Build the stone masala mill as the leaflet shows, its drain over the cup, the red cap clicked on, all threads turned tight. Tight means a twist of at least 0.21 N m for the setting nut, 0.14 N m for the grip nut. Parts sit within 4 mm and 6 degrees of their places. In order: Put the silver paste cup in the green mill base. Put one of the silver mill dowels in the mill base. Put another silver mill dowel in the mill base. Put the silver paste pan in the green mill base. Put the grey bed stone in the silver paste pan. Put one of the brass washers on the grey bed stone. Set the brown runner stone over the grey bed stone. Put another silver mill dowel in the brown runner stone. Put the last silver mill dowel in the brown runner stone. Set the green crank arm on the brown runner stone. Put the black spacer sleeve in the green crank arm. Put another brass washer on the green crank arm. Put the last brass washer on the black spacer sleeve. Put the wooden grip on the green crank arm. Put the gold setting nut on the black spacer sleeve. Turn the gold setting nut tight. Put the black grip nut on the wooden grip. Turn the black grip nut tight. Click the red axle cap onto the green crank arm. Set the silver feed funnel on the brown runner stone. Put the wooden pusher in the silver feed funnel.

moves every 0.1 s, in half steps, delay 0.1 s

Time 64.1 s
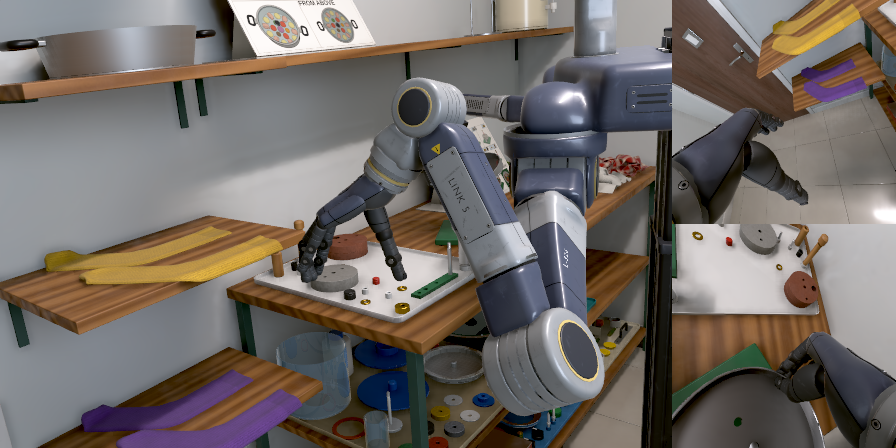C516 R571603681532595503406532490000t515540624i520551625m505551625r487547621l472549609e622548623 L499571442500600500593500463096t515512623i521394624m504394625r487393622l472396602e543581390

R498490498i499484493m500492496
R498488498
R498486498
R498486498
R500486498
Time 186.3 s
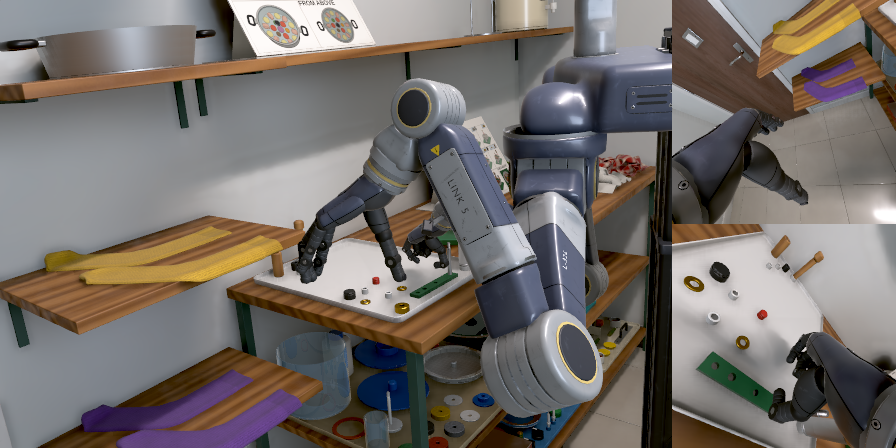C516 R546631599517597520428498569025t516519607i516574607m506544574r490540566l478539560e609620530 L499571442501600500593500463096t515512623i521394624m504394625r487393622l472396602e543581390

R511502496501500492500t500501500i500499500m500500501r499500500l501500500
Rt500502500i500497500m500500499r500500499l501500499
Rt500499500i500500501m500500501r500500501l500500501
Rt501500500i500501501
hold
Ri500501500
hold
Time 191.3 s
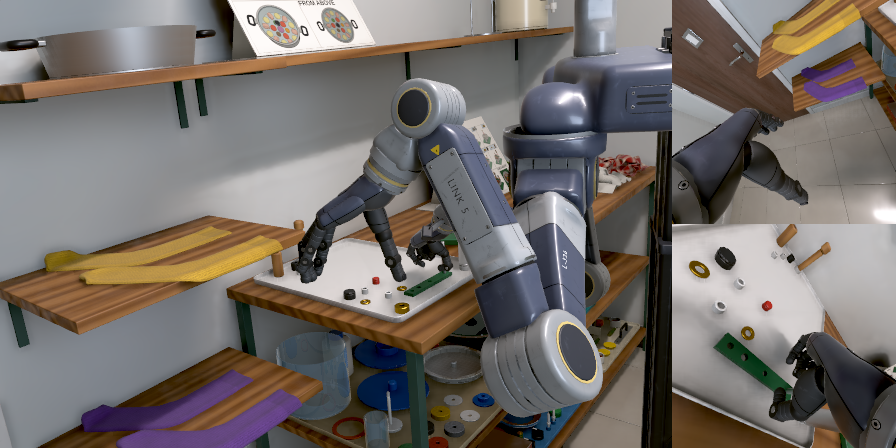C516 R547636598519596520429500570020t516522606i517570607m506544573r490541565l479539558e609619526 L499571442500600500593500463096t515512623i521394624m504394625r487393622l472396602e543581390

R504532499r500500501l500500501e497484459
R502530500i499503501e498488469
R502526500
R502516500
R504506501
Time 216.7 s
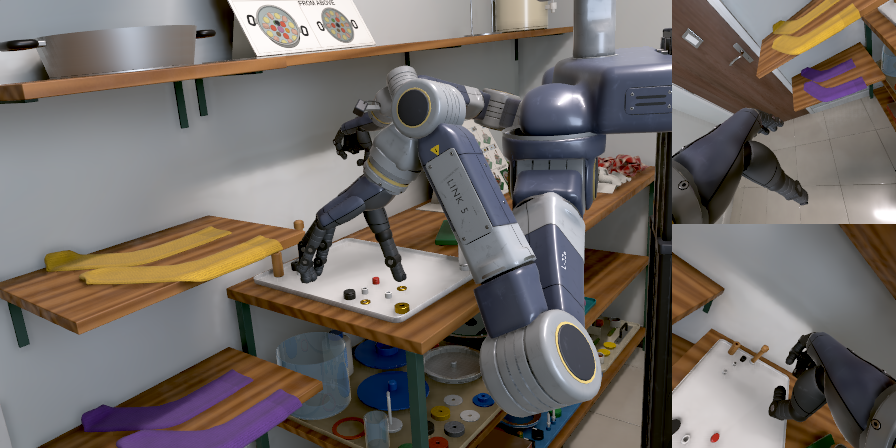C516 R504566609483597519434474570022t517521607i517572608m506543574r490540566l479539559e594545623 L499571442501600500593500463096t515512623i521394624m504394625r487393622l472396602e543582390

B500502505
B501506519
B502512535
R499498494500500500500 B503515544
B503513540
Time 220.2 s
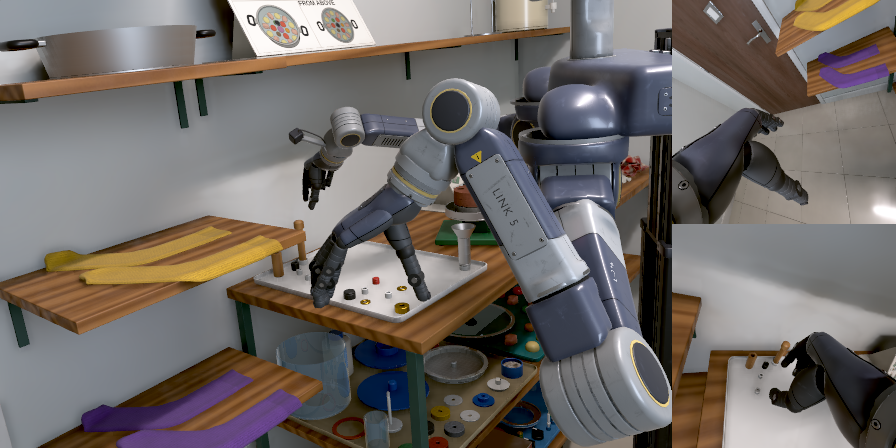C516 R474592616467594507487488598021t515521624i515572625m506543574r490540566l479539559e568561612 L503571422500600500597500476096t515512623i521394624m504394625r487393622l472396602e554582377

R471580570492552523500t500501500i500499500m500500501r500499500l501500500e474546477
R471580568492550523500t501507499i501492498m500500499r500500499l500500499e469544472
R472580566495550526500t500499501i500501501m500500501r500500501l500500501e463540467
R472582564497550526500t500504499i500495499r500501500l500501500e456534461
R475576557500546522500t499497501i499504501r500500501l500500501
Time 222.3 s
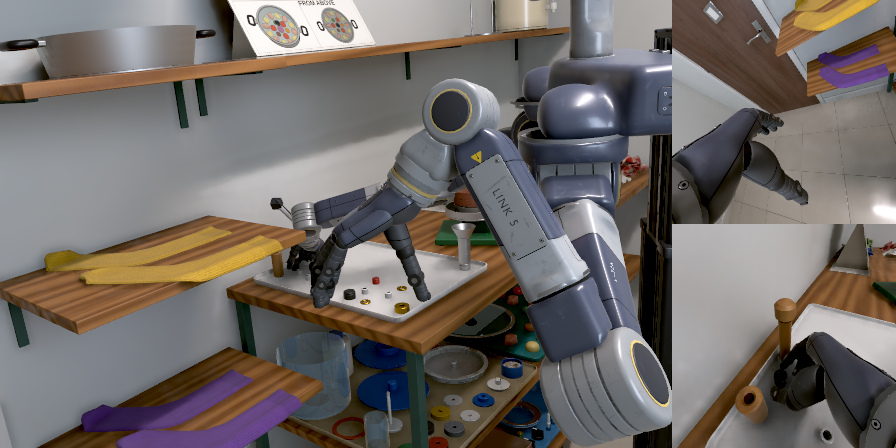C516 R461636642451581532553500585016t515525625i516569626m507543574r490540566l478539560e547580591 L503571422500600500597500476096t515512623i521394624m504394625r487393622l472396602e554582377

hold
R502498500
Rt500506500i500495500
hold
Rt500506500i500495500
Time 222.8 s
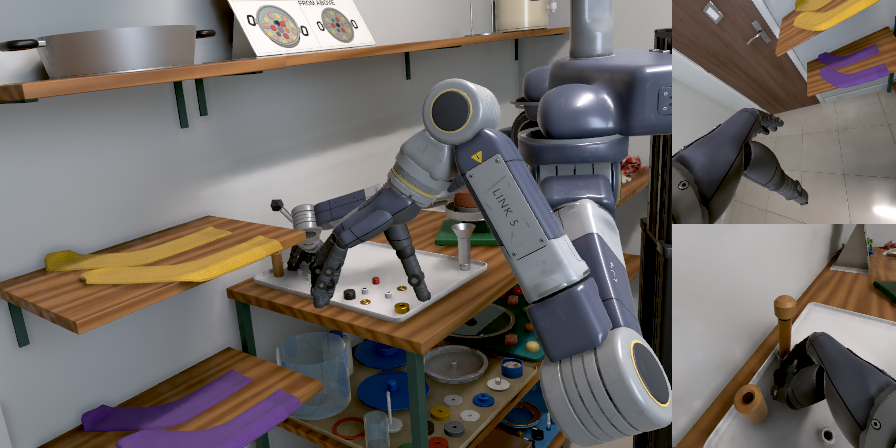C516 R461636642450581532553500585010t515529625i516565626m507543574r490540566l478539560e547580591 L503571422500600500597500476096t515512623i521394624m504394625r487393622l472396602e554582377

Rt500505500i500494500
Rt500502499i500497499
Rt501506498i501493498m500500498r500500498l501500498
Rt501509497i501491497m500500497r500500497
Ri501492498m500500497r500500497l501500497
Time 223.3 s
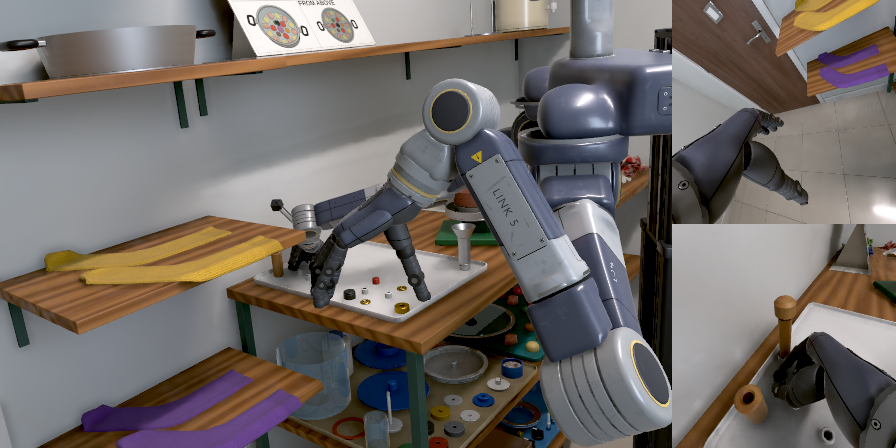C516 R461636642450581532553500585007t515531624i515563625m507543572r490540564l479539558e547580591 L503571422500600500597500476096t515512623i521394624m504394625r487393622l472396602e554582377

Rt500509498i501491498m500500497r500500497
Rm500500497r500500497l501500497
Rm500500497r500500497
hold
Rm500500497r500500497l500500498
R506490499
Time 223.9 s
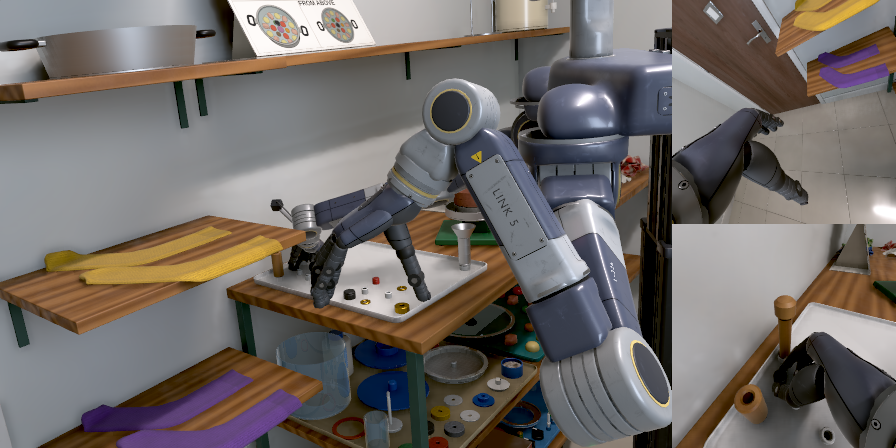C516 R461636642450581532553500585007t515531624i515563626m507544568r490540560l479539554e547580591 L503571422500600500597500476096t515512623i521394624m504394625r487393622l472396602e554582377

R515476497m500500497l500501498
R533466496500506500500m500500497r500501498e529496530
R560464497500512500500e545498541
R583462503500516500500
R599460512498520500500m500501499r499501499l500501499
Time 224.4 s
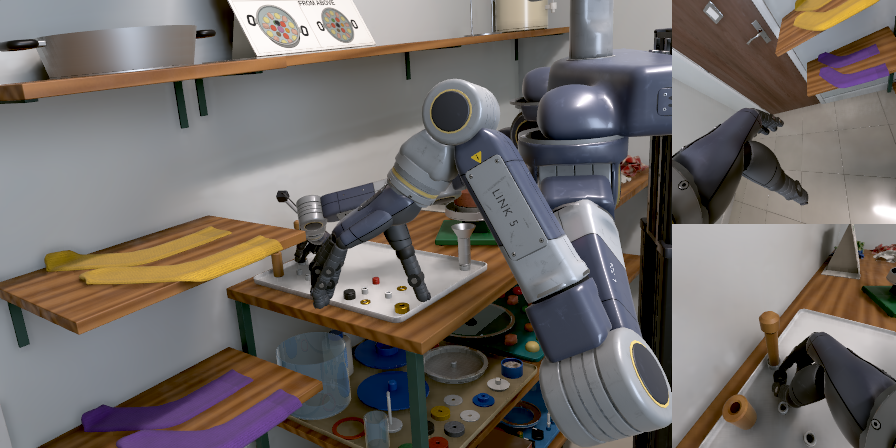C516 R470628642452581535558499581007t515531624i515563626m507544563r491540557l479540552e558580600 L503571422500600500597500476096t515512623i521394624m504394625r487393622l472396602e554582377

R606454519498522502500
R607454524500522500500e571502533
R607456528500522500500r500502499l500501500e568496529
R606454530500522500500e567496524
R608456532500524500500e565496520
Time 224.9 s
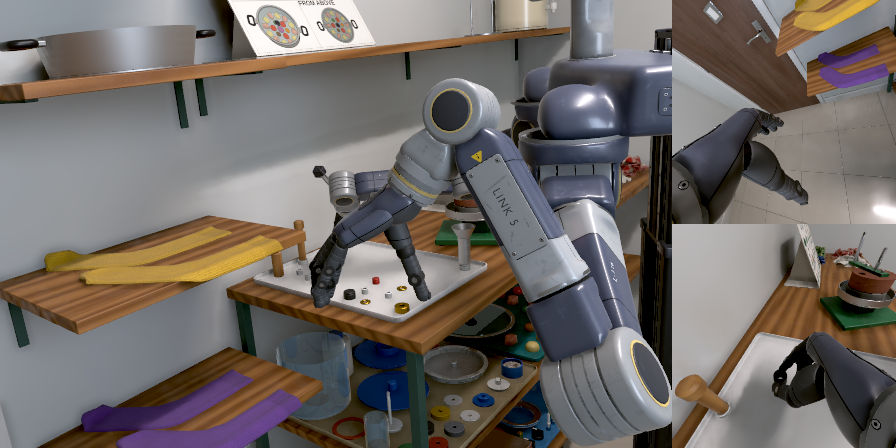C516 R499616648459581543573500568008t515531624i515563626m507545563r490542556l478542551e579581609 L503571423501600500597500476096t515512623i521394624m504394625r487393622l472396602e554582377

R608456534500524498500e564494516
R606454534498522500500e567494512
R605456536498522500500e565492510
R605456536500522498500e564488508
R605456536500522500500e562486505
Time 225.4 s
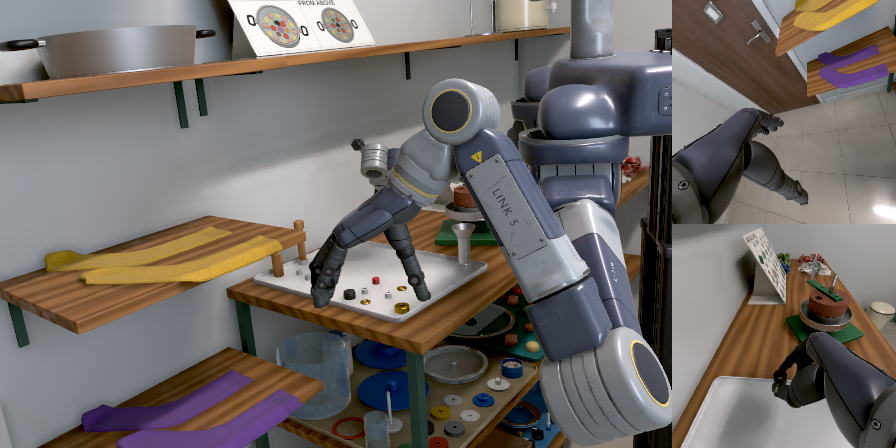C516 R532603659471581551587500550008t515531624i515563626m507545563r490543556l478542551e597579612 L503571423500600500597500476096t515512623i521394624m504394625r487393622l472396602e554581377

R605456537500520500500e560484503
R603456537500520500500e557484500
R603456537500522500500e553484498
R603460537500522500500e552482495
R605458539500522498500e550478495
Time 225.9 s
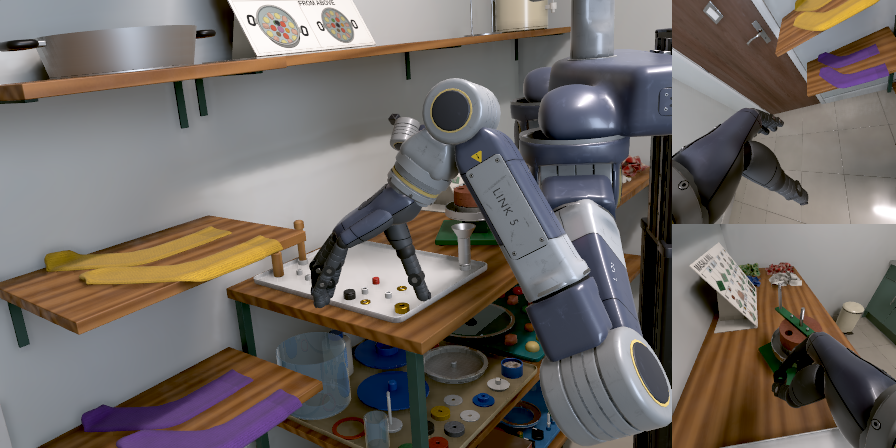C516 R557592668480581555594501534008t515531624i515563626m507545563r490543556l478542551e614574612 L503571423500600500597500476096t515512623i521394624m504394625r487393622l472396602e554581377

R605460539500522498500e546478494
R601462539500522500500e542480493
R595466536500522500500e536480494
R582474531502518500500e527482495
R561486523502512500500e521490494
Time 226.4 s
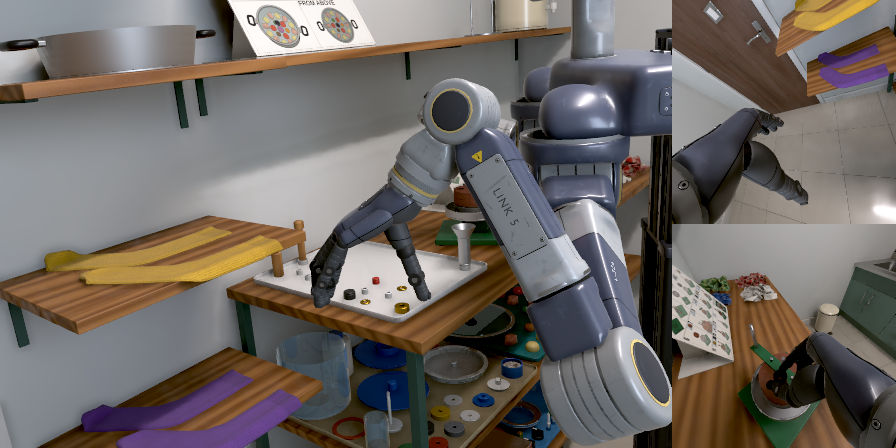C516 R585582679492581558599500514008t515531624i515563626m507545563r490543556l478542551e625569610 L504571423500600500597500476096t515512623i521394624m504394625r487393622l472396602e554581377

R538500513
R517514505500502498500
R506516499500502498500
hold
R500500498
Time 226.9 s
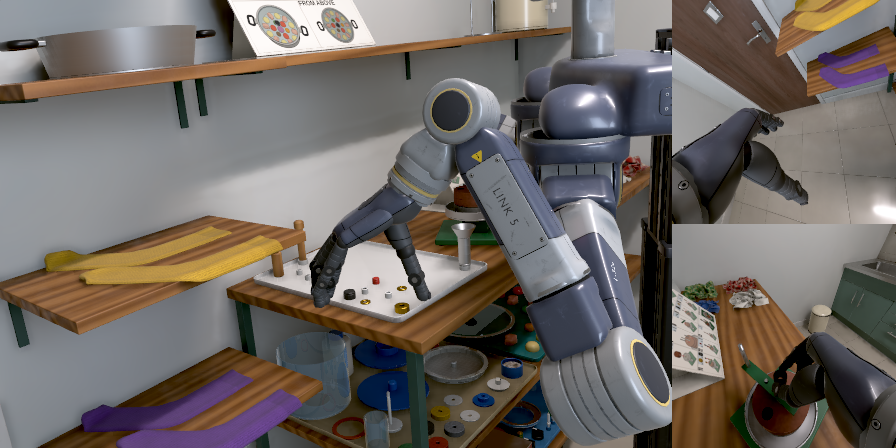C516 R592584682495581559600500509008t515531624i515563626m507545563r490543556l478542551e627570608 L503571423500600500597500476096t515512623i521394624m504394625r487393622l472396602e554582377

hold
hold
hold
R500504498
R500510498
R500512498
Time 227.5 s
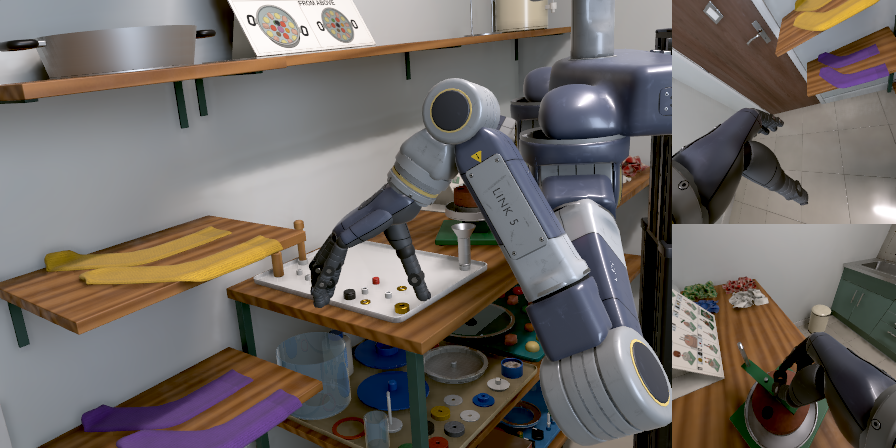C516 R592585682495581559600500509008t515531624i515563626m507545563r490543556l478542551e627571608 L503571423500600500597500476096t515512623i521394624m504394625r487393622l472396602e554582377

R500510498
hold
R502500498
hold
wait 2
R502518498
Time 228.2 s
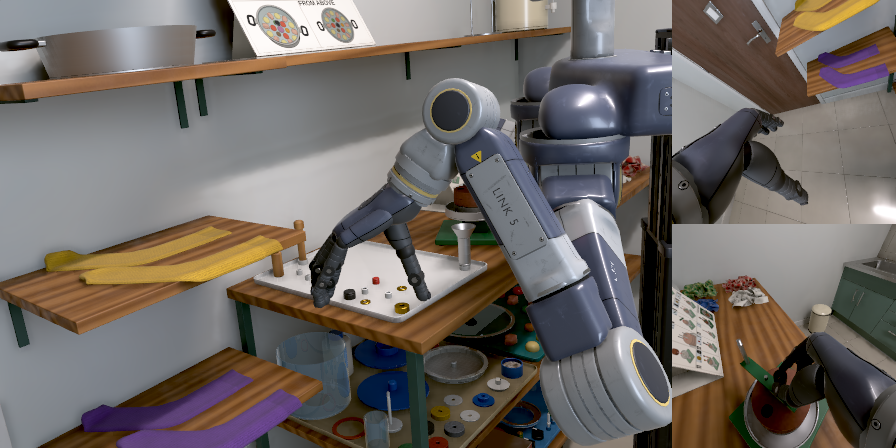C516 R592587682495581559600500509008t515531624i515563626m507545563r490543556l478542551e627572608 L503571423500600500597500476096t515512623i521394624m504394625r487393622l472396602e554582377

R502536498
R502546498e504520491
R502544498e504516491
R502536498
R502524498
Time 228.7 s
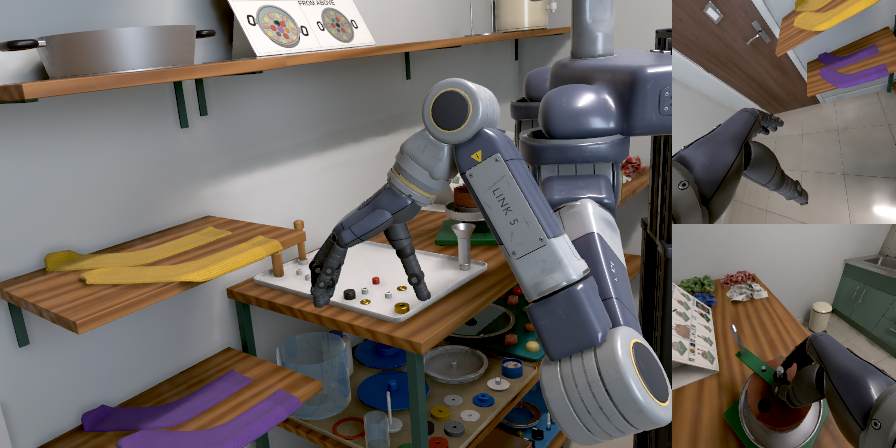C516 R592598682495581559600500509008t515531624i515563626m507545563r490543556l478542551e627577606 L503571423500600500597500476096t515512623i521394624m504394625r487393622l472396602e554581377

R502512498
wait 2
Rt500504499i501495499
Rt500499500i500499500
Rt500498500i500501500
Rt500498500i500503500
Rt500497500i500504500
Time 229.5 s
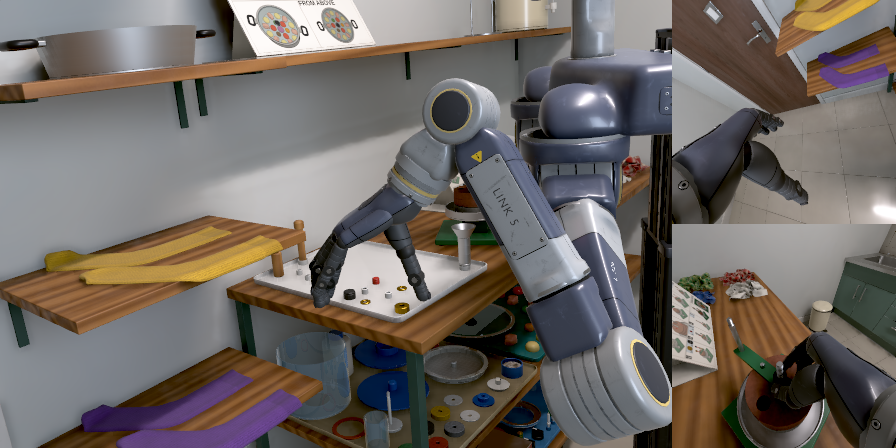C516 R592599682495581559600500509011t515529625i515564626m507545563r490543556l478542551e627578605 L503571423500600500597500476096t515512623i521394624m504394625r487393622l472396602e554582377

Rt500495500i500505500m500500502r500499502l500499501
Rt500497500m500499506r500497503l500500503
R503496496m499500507r500498506l500499504
R502488490m499500506r500499504
R503478484m500500502l501497504
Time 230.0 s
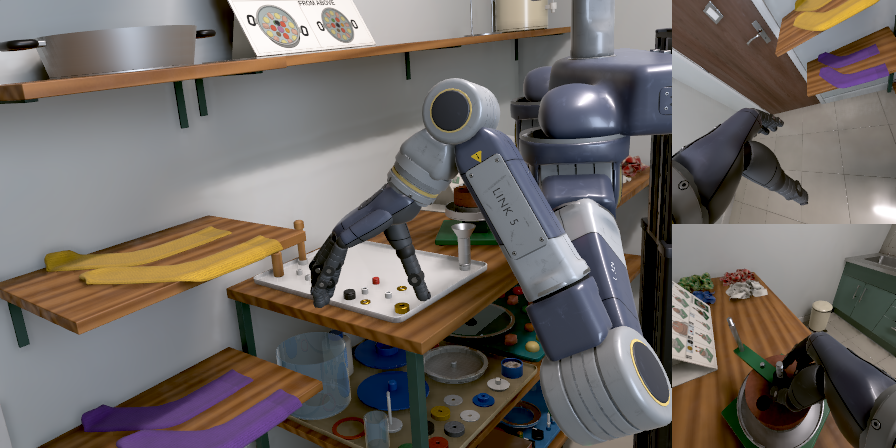C516 R592598681495581559600500509017t515525625i515570626m506544570r490540561l478541555e627578605 L503571423500600500597500476096t515512623i521394624m504394625r487393622l472396602e554581377

R505476483m500500502r500500502l501498503
R503478484m500500502r500500502l501499503
R502486490r500500502
Rm500500502r500500502
R502500498m500500502r500500502l500500501
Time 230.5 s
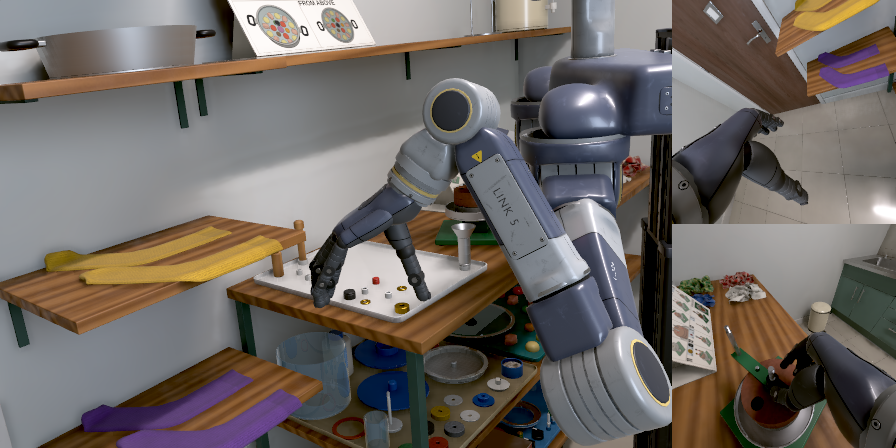C516 R592594678495581559600500509017t515525625i515570626m506544573r490540565l479539559e628577605 L503571423500600500597500476096t515512623i521394624m504394625r487393622l472396602e554581377

Rr500500502
Rm500500501
hold
Rt500499500i499501500
Rt500491501i499510501
Rt500478502i499521501
Rt500471500i500530498
Rt501474497i501522497
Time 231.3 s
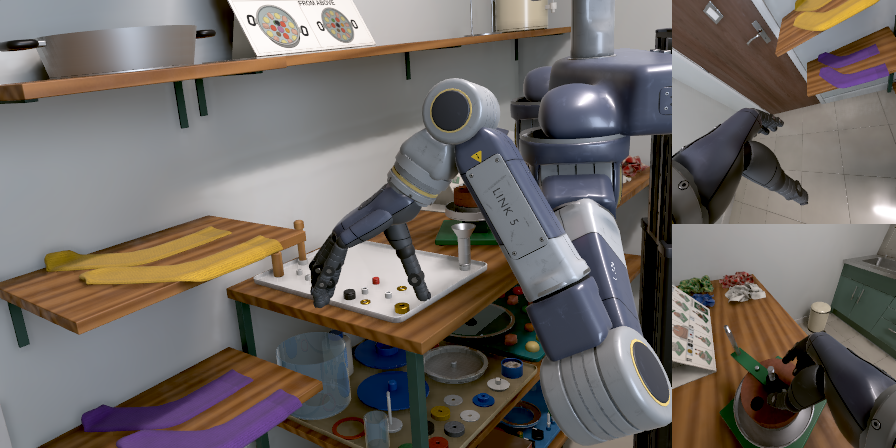C516 R592594678495581559600500509057t515499626i514597626m506544574r490540566l479539560e628577605 L503571423500600500597500476096t515512623i521394624m504394625r487393622l472396602e554582377

Ri501514497
Rt500493498
Rt500497499
hold
R498498491498496502500t500508501i500492502
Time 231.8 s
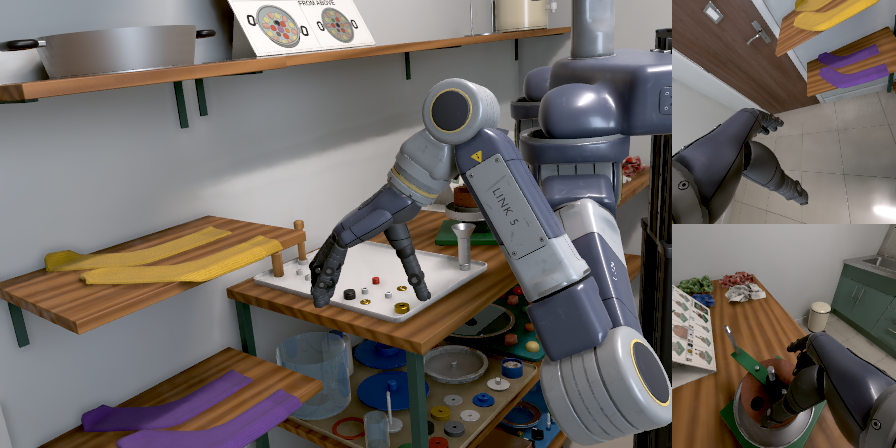C516 R592594678495581558600500510071t515488623i515605624m506544574r490540566l479539560e628577605 L503571423500600500597500476096t515512623i521394624m504394625r487393622l472396602e554582377

R489496480494486501500t500515501i500488502
R476498463490476498500t500515499i500488501e516498493
R463504446486468497500t500511493i500489494e518500491
R451512432485462495500t500512486i500489489e514506490
R443520421483458493500t501510485i501488483e508512489
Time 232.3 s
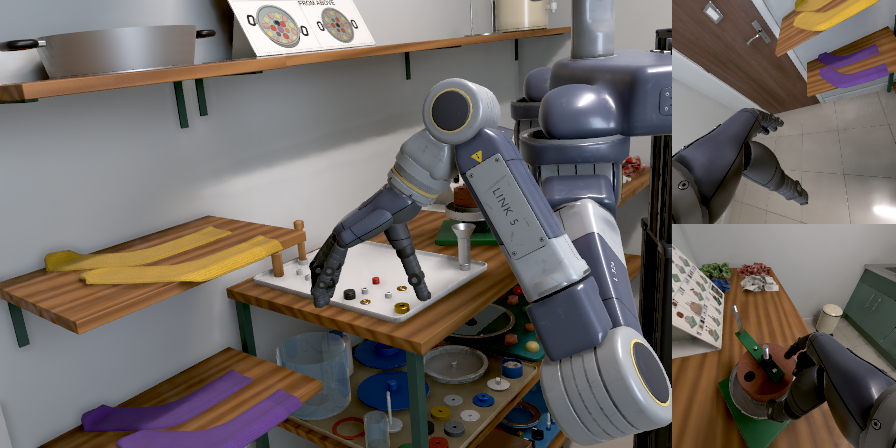C516 R583596666484587547594500533039t515510617i515585620m506544574r490540566l479539560e632578603 L503571423500600500597500476096t515512623i521394624m504394625r487393622l472396602e554582377

R438524416481456492500t501511489i501490488e499510494
R437526413481456491500t500505495i501490494e494512497
R435528413483458491500i500497499e485510503
R434528415486460489500t500504500i500496500e478510508
R436530415486460489500i500498500e472510511
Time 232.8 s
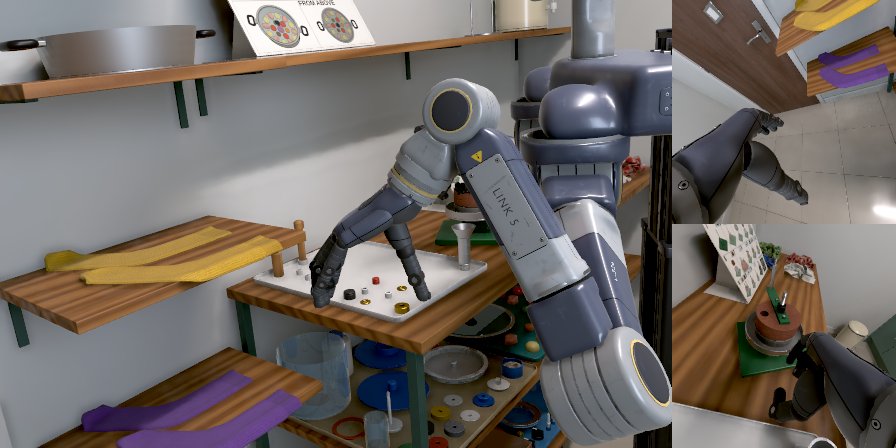C516 R563604639478595523571499571022t516521607i517572608m506544574r490540566l479539560e629581603 L503571423500600500597500476096t515512623i521394624m504394625r487393622l472396602e554581377

R436532415486460487500e465506516
R436534415488460486500t500499499i500498499e458498521
R434536415490460486500t501502499i501495499m500500497r500500497l500501498e451490526
R434536415490460486500t500500499i500499500m500499500r499500500l500501500e441474534
R436538415492460486500t501501500i500502500m500500501r500500501l500500501e429448544
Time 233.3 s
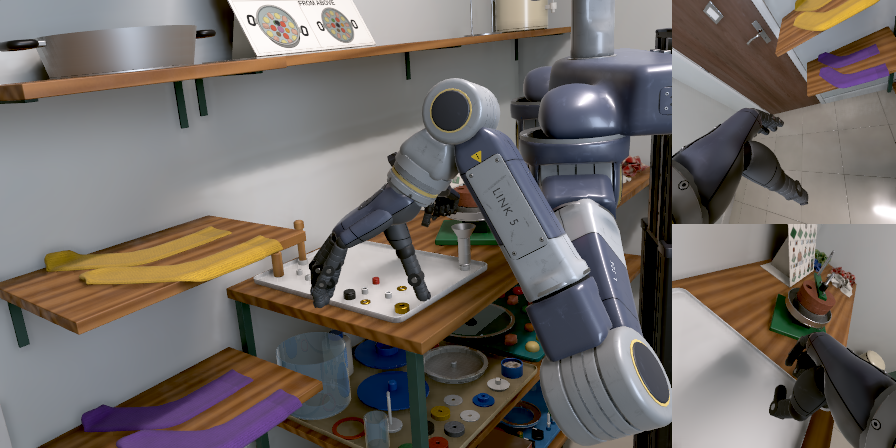C516 R547613617485599508543499591017t517523606i517568607m506543573r490540565l478540559e616579609 L503571423500600500597500476096t515512623i521394624m504394625r487393622l472396602e554582377

R438542416493460484500e412430545
R438546417495462485500e392424537
R442548426495464485500e386432522
R453548436496468487500e400460504
R466544453498478491500e430490495
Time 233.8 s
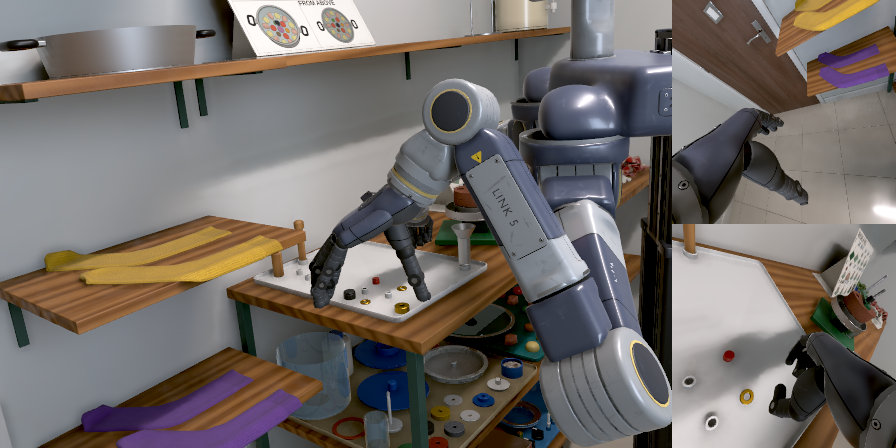C516 R531627596498600501509499600019t517523606i517571607m506544574r490540566l478539560e588562617 L503571422500600500597500476096t515512623i521394624m504394625r487393622l472396602e554581377

R481536472499490496500
R492524486
R499510494
hold
hold
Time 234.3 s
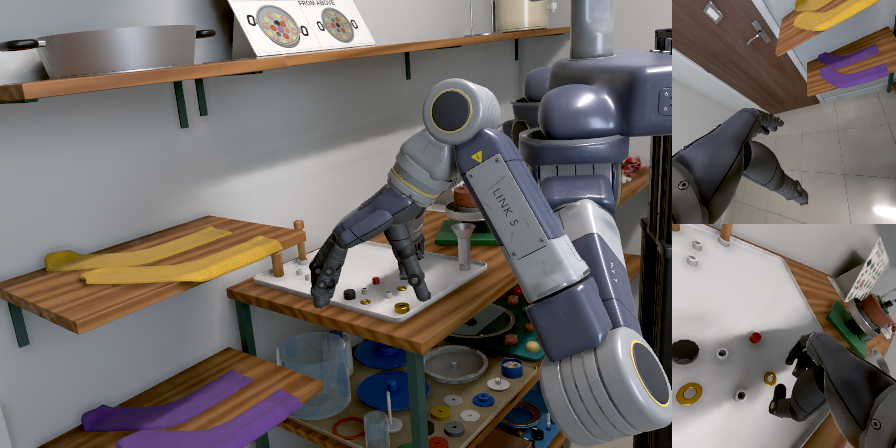C516 R528632592500600500504500600019t517523606i517571607m506544574r490540566l478539560e582564615 L503571422500600500597500476096t515512623i521394624m504394625r487393622l472396602e554582377

R500514500
R500528500
R502532500
R502528500
R502526498
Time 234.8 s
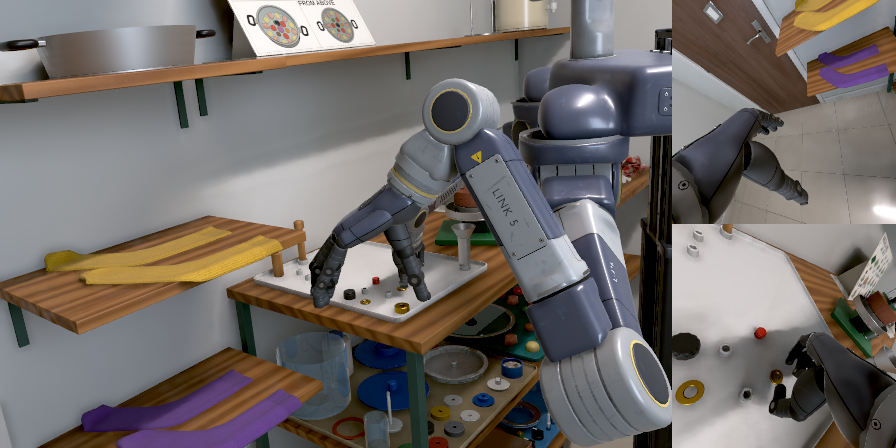C516 R528640592500600500504500600019t517523606i517571607m506544574r490540566l478539560e582568615 L503571422500600500597500476096t515512623i521394624m504394625r487393622l472396602e554582377

R502522500
R502514500500498500500e496500499
hold
Rt499500500
Rt500504500i500497501
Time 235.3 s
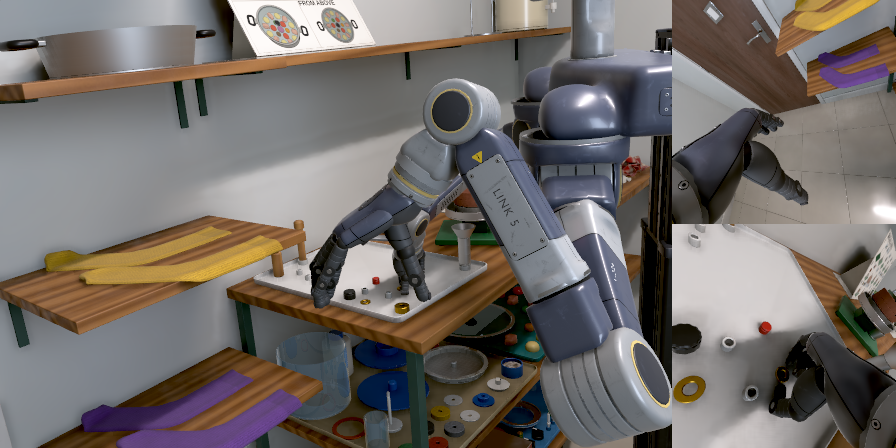C516 R528642592500600500504500600019t517523606i517570607m506544574r490540566l478539560e581568614 L503571422500600500597500476096t515512623i521394624m504394625r487393622l472396602e554582377

Ri500496501
Rt500504501i500496501
Ri500496501
Ri500496501
Rt500502500i500496501
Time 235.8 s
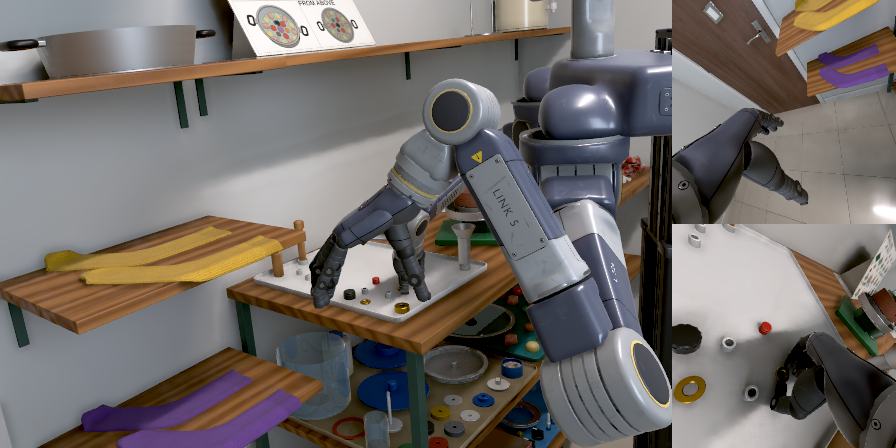C516 R527642592500600500503500600011t517528606i518564607m506544574r490540566l478539560e581568614 L503571422500600500597500476096t515512623i521394624m504394625r487393622l472396602e554582377

Rt500503500i500496501
Rt500504500i500496501
Rt500501499i500499499r500500499l501500499
Rt501503498i501497498m500500497r500500497l501500497
hold
Rt500503499i500496499m500500497r500500497l500500497
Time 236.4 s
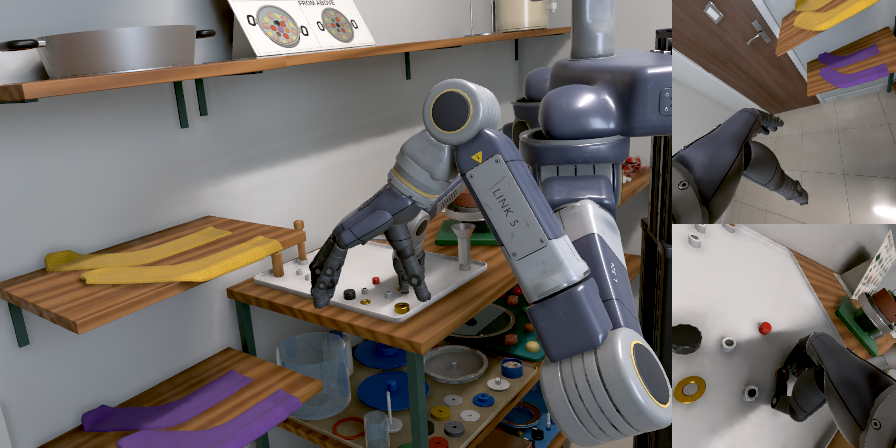C516 R528642592500600500503500600009t518530606i518563607m506544572r490540564l479539558e581568614 L503571422500600500597500476096t515512623i521394624m504394625r487393622l472396602e554582377

Rm500500497r500500497
Rm500500497r500500497l500500498
Ri501495499m500500497r500500497l501501498
hold
Rm500500497r500501498l500501498e518534493
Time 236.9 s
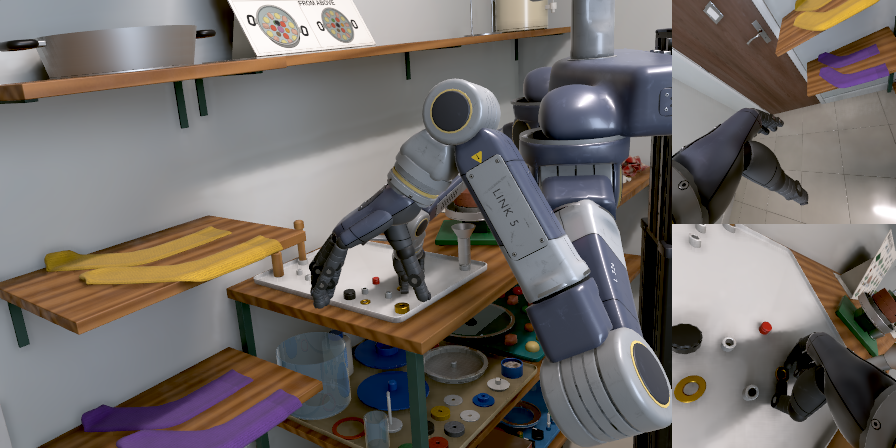C516 R528642592500600500503500600009t518530606i518563607m506544568r490540560l479540554e581568614 L503571422500600500597500476096t515512623i521394624m504394625r487393622l472396602e554582377

Re535564484
Re541576475
Rm500501499r499501499l500501499e538576468
Re535574464
R500504498e532570459
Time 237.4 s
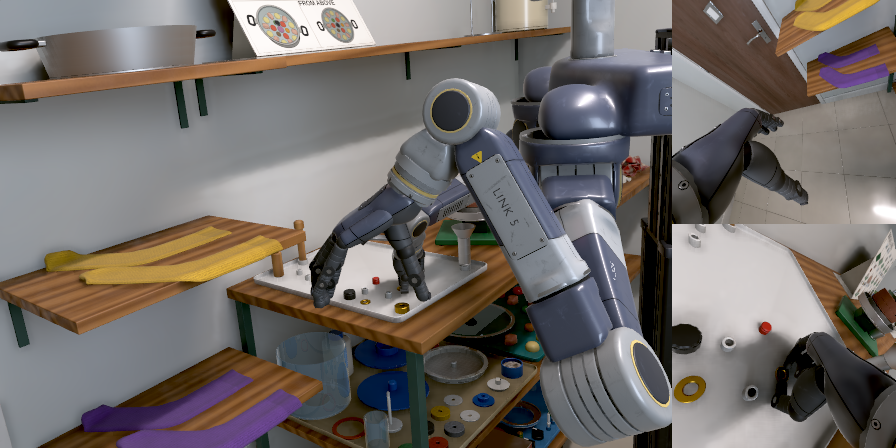C516 R528642592500600500504500600009t517530606i518563607m506545565r490541558l478541552e591587608 L503571422500600500597500476096t515512623i521394624m504394625r487393622l472396602e554582377

Re529568454
Re527564450
Re524562445
Re521558441
Re517556438
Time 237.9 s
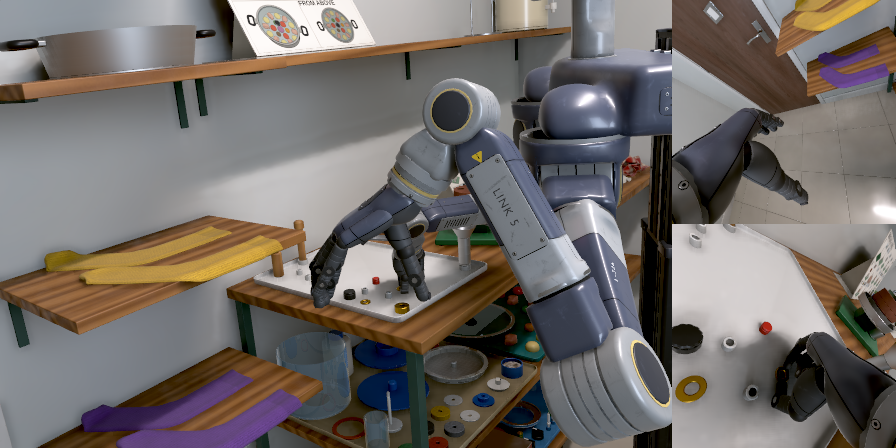C516 R527642592500600500504500600009t517530606i518563607m506545565r490541558l478541552e598604594 L503571422500600500597500476096t515512623i521394624m504394625r487393622l472396602e554581377

Re514552435
Re511546431
Re509542428
Re505538428
Re501534427
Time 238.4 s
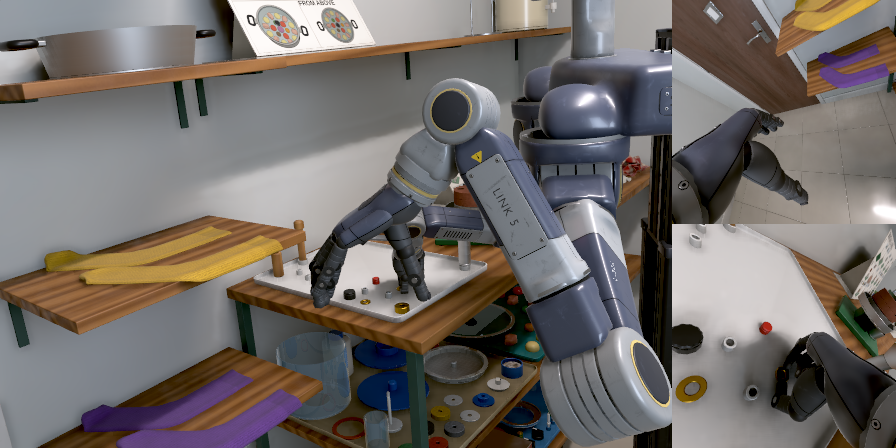C516 R527642592500600500504500600009t517530606i518563607m506545565r490541558l478541552e600616575 L503571422500600500597500476096t515512623i521394624m504394625r487393622l472396602e554582377

Re499530427
Re497524428
Re494518434
Re494514444
Re495510452
